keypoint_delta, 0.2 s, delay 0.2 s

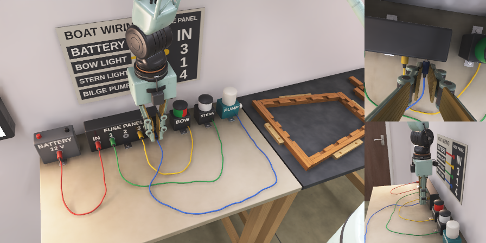R -75 677 638, 0 100 0, 94 0 35, 13. Camera 735, 1 70 71, 100 -2 0

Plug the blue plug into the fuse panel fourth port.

R499500505512500504488500495
